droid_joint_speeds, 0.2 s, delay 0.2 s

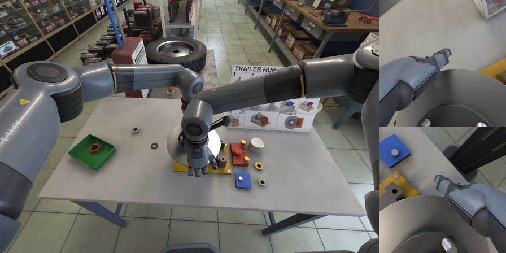R joints 95 49 -103 108 -84 62 70, 438 -46 972, 59 4 -81, -80 -5 -59, 0, tips 67 95 79, 27 80 104, 6 85 111, -16 79 105. L joints 91 29 -97 64 -77 69 -127, 546 -41 970, -57 -3 -82, -82 -4 57, 0, tips 67 -95 79, 27 -81 105, 6 -84 111, -16 -79 106. Torso joints 727. Head -2 49. Camera 133 -3 1479, 66 -2 -75, -4 -100 0

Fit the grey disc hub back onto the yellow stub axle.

[-0.12, -0.13, -0.07, -0.11, -0.12, -0.10, 0.04, 1.00, 0.000, 0.000, 0.000, 0.000, 0.005, 0.005, 0.000, 0.000, 0.000, 0.000, 0.000, 0.000, -0.15, -0.08, 0.01, -0.10, -0.11, -0.08, -0.01, 1.00, 0.000, 0.000, 0.000, 0.000, 0.000, 0.000, 0.000, 0.000, 0.000, 0.000, 0.000, 0.000, 0.008, 0.00, 0.00]
